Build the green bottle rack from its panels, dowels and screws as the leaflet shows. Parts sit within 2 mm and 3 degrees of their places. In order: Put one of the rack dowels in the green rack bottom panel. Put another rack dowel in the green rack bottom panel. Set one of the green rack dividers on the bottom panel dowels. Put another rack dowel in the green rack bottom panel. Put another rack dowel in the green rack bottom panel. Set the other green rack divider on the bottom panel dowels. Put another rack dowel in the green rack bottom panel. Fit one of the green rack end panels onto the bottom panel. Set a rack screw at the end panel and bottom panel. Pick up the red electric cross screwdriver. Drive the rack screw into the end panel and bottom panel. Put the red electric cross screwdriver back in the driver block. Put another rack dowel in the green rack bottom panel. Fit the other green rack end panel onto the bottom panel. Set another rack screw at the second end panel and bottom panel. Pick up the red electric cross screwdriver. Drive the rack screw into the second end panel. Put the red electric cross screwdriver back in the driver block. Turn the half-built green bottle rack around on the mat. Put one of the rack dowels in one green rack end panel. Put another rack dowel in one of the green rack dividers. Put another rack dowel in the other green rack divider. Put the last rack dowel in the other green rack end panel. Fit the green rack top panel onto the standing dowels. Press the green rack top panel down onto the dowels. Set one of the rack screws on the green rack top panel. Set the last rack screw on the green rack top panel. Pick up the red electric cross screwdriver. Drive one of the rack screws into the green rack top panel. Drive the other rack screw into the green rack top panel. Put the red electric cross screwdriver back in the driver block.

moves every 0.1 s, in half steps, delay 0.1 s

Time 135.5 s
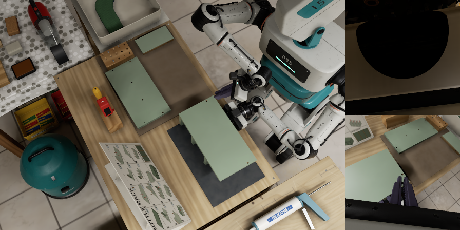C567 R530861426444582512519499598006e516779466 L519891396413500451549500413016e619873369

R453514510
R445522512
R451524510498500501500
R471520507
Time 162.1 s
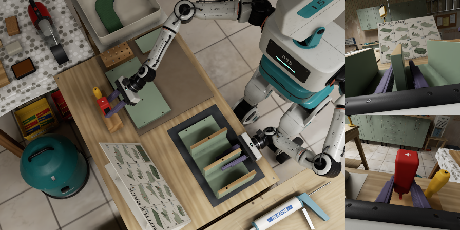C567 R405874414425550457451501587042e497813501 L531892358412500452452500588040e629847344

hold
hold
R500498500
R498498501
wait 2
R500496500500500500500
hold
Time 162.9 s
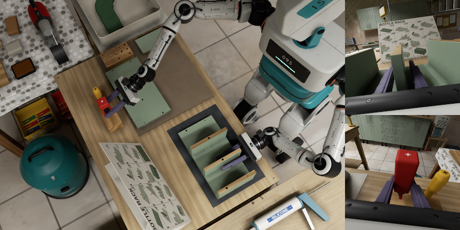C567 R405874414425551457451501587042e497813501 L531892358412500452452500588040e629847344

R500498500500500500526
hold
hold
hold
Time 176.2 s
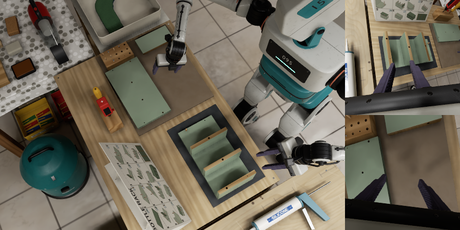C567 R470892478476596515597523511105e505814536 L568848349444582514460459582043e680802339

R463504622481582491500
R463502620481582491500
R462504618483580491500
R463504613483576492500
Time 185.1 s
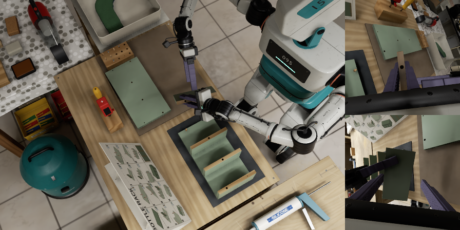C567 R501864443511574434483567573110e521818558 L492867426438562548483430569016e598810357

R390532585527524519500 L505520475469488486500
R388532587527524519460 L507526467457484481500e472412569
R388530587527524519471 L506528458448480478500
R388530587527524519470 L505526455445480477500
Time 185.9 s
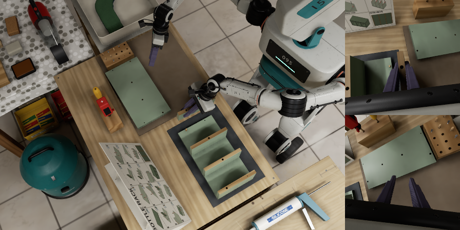C567 R454876480470591470500531595039e522818558 L494877412453587488455488589016e586791384

R498500501 Le497558468
R502498499502500501500 Le499562467
Le498566473
Le499566482
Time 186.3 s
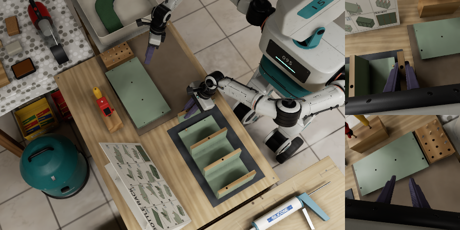C567 R452876482468591473501529596039e521818558 L495878411455588484453492588016e585803379

R499502498500500500481 Le500564487
R469506522506506505500 L501500496494498500500e496546501
R426516560517516514500 L503504489486496496500e491520517
R400526584524522518500 L502504491488496495500e491498519
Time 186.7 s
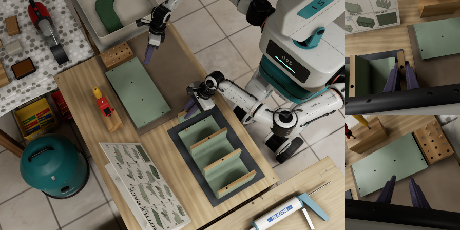C567 R449877484466591476503527596039e521818558 L495878410455588482453494588016e584816376

R391526591527524519500
R394522586527524519500
R401520582525522520500
R421516570522518517500
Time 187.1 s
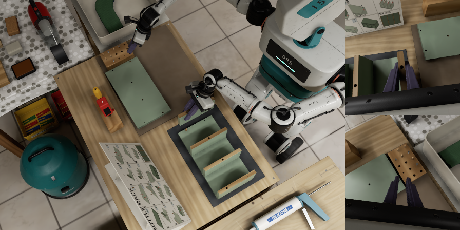C567 R426882502452588499517510598020e515817552 L495878409457587477451499587016e583816379

R442510551516514512500
R467506529509508508500
hold
hold
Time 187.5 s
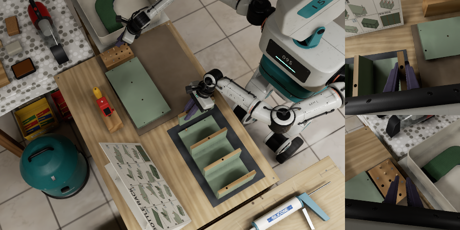C567 R413885513446583515526500596020e511818546 L495878409457587477451499587016e583816379

R500498500501500502500
Re497488497
hold
hold
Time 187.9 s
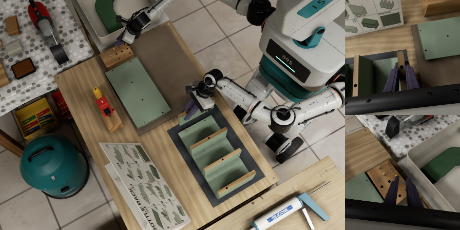C567 R413885514445582515527500596020e511818546 L495878409457587477451499587016e583816379

L499502482499500498500
L497506463
L496510457
L498514465
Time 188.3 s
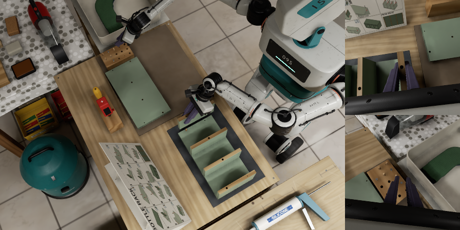C567 R413885514445582515527500596020e511818546 L494879404458588476451500587016e584816377

L500514479
L500512494
L498514499
L498518501
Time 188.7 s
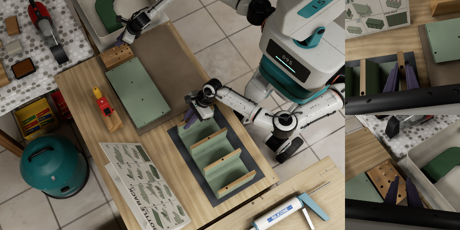C567 R413885514445582515527500596020e511818546 L494883400458587476451500587016e585818374

L498520501
L497522497
L497520497
hold
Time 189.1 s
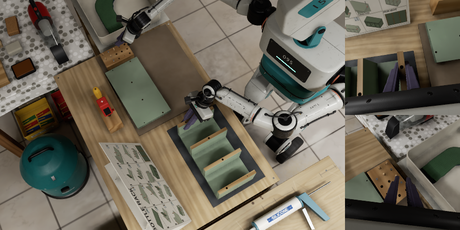C567 R413884514444582515527500596020e511818546 L494885400458588477451500587016e585820375

hold
L497526497501500498500
L494536495
L494542495
L494546495
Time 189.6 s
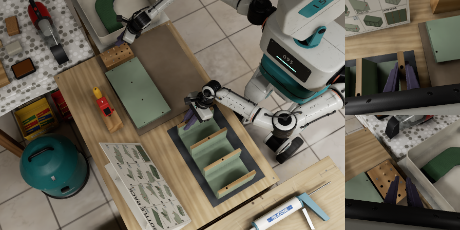C567 R413884514444582515527500596020e511818546 L494886400458588477451500587016e585820375

L494544495
hold
L494540495
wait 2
L494544495
L492548494
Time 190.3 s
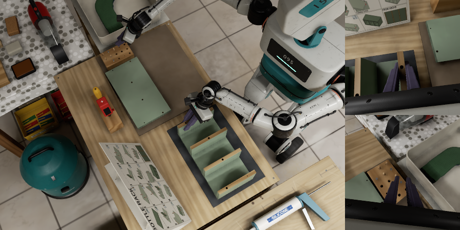C567 R414884514444582515527500596020e511818546 L494887400458588477451500587016e585821376

hold
L492546494501500498500
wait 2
L497524497
L499506498500500500514
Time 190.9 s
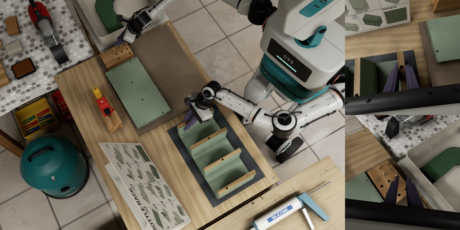C567 R414884514444582515527501596020e511818546 L494887400458588477451500587016e585822376

L500502500
hold
hold
L500500500
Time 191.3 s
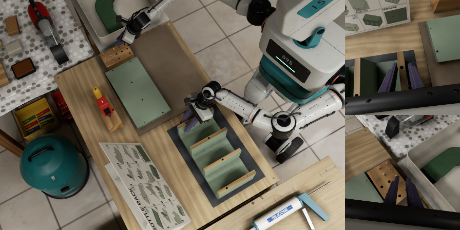C567 R413884514445582515527500596020e511818546 L494887400458588477451500587030e585821375

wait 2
R494518500
R488534501
R490540501
R496534501
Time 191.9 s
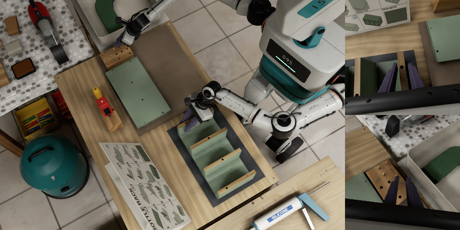C567 R412888514445582515527500596020e510819545 L494887400458588477451500587030e585821375

R498518501
hold
hold
R502502499500500500480
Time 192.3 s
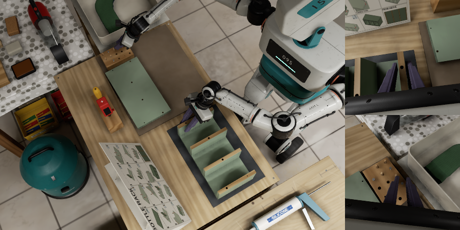C567 R411892514445582515527500596020e509820544 L494887400458588477451500587030e585821375

hold
hold
hold
hold
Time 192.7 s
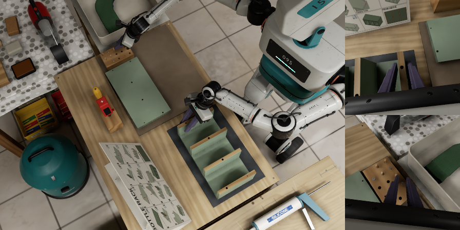C567 R411893514445582515527500596015e509820544 L494887400458588477451500587030e585821375

hold
hold
hold
L500478500
L500454500
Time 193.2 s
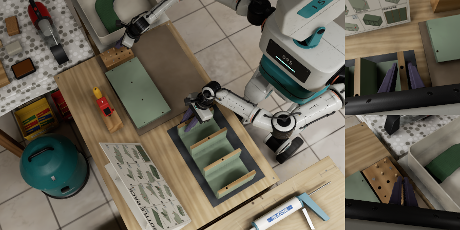C567 R411893514445582515527500596006e509820544 L494887400458588477451500587030e585821375

L500432500
L505426494497500503506e507456489
L522444468489500518500e529464452
L542470444482500532500e553478419
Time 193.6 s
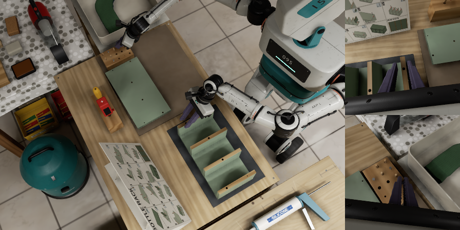C567 R411893514445582515527500596006e509820544 L495872399455586475451500587030e586814374

L552484430478500540509e566492412
L562486421472500548500
L572486412470500553504
R500500500 L578490410468500555500
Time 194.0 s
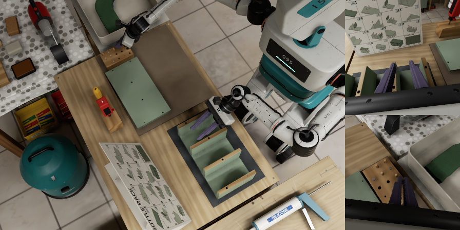C567 R411893514445582515527500596006e509819544 L507868383430560461451500587044e600812355

L576494413468498555500
L574502420470498555500
L570510427473500550500
L555516446479500535500
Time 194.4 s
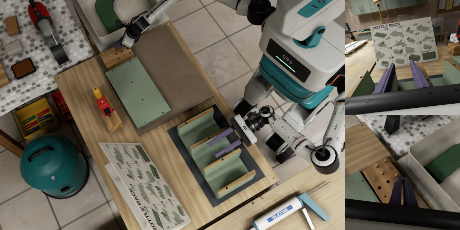C567 R411893514445582515527500596006e509819544 L524867364414518452451499587044e618821342

L534518467486500523500e533544492
L514512485491500513500e518530497
L505504494
hold
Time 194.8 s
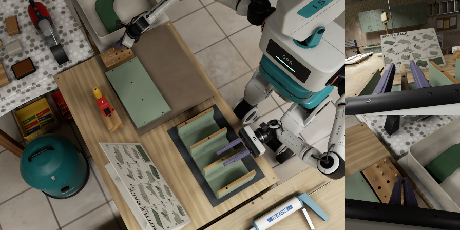C567 R411893514445582515527500596006e509820544 L531870358413500451451500587044e627830339

hold
hold
hold
L500516500
L498534501
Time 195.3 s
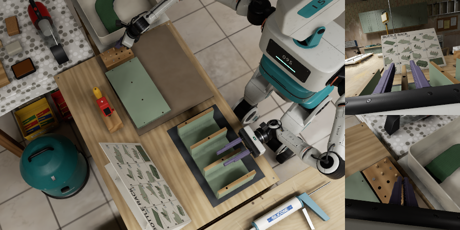C567 R411893514445582515527500596006e509820544 L531870358413500451451500587044e627830339

L498548501e506542507
L501554502e511548507
L502558499e503544512
L500556500
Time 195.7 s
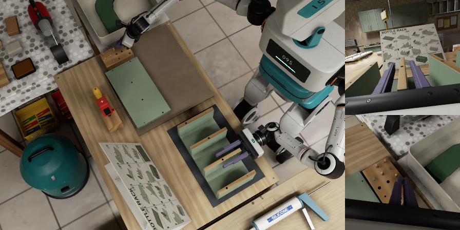C567 R411893514445582515527500596006e509820544 L531880358413500451451500587044e628839341

L500548500
L501534502
L500518500
L500506500
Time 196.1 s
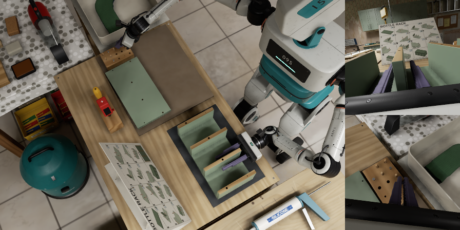C567 R411893514445582515527500596006e509820544 L531890358413499451451500587044e627845344

hold
L500500500499500498460
L500500500499500498460
L500500500500500500460
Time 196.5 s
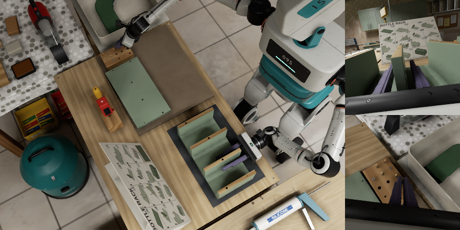C567 R411893514445582515527500596006e509820544 L531891358413500451451500587044e627846344

L500500500500500500464
hold
hold
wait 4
R500478500 L500478500502500499500
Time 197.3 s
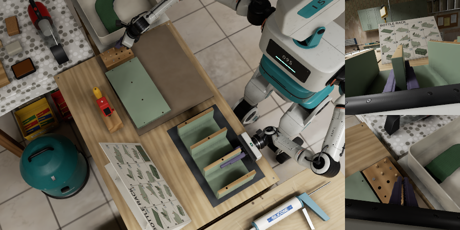C567 R411893514445582515527500596006e509820544 L531891358413500451451500587016e627846344

R500454500 L498456501507500494500
R500434500 L497434503520498477500e512424469
R508428498 L497426509537496464500e520412469
R532442480500492500500 L499430519547492461500e529446479
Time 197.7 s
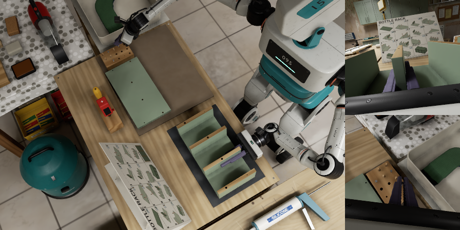C567 R411884514445582515527500596006e510819545 L531885358414514450450501587016e628837340

R558458462500486500500 L501442523548492465500e522480491
R580466445500482500500 L503454524551488468500e506498498
R597472432499480498500 L502460527555482467500e479492506
R605478425499476498500 L502464529554478469500e464480511
